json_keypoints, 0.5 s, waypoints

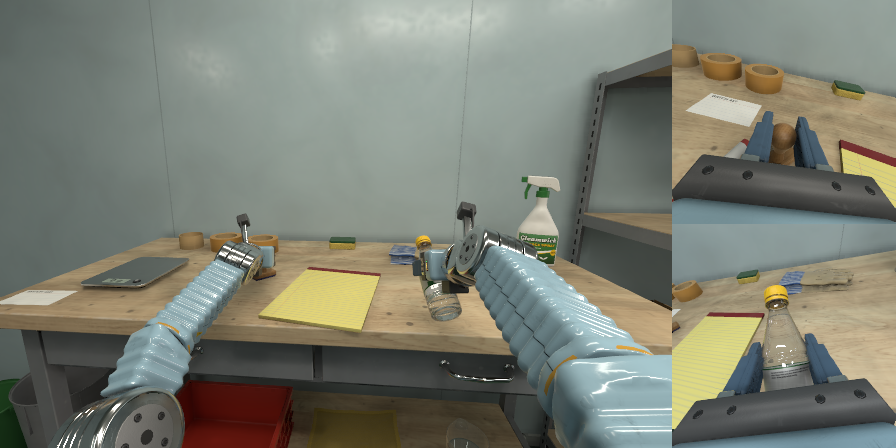R 657 -133 1001, 91 12 -39, 13 -99 0, 54. L 836 275 967, 97 10 -21, 10 -100 -1, 30. Camera 66 9 1208, 98 9 -20, 9 -100 0
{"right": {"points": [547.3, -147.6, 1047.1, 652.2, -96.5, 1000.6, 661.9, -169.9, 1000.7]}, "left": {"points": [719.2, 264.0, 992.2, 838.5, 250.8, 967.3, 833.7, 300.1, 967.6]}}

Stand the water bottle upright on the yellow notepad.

{"right": {"points": [529.1, -153.8, 1031.5, 642.8, -104.5, 1017.1, 651.7, -172.3, 1017.3]}, "left": {"points": [719.1, 264.6, 992.4, 836.8, 265.0, 966.9, 835.1, 285.0, 966.9]}}
